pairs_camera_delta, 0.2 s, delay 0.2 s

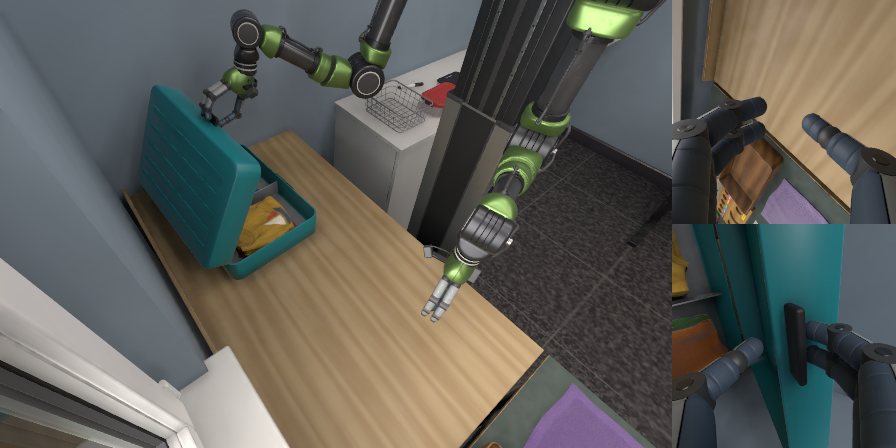R -327 -287 939, -62 78 11, -43 -22 -88, 34, tips 0 -26 146, 12 24 147, -12 24 147. L 218 191 786, -41 86 31, 39 -15 91, 29, tips 0 24 146, 12 -23 147, -12 -23 147. Base. Camera 942, 3 -64 -77

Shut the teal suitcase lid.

R: position x=+30 y=-7 z=+32 rotation rx=+0.0 ry=-0.2 rz=+0.2 grip=-4 thumb thumb_x=+0 thumb_y=+2 thumb_z=-1 index index_x=+0 index_y=-1 index_z=+1 middle middle_x=+0 middle_y=-2 middle_z=+0 | L: position x=+0 y=+0 z=+0 rotation rx=+0.0 ry=+0.1 rz=-0.1 grip=+1 thumb thumb_x=+0 thumb_y=+0 thumb_z=+0 index index_x=+0 index_y=+1 index_z=+0 middle middle_x=+0 middle_y=+0 middle_z=+0 | base forward=+0 left=+0 turn_left=+0.0
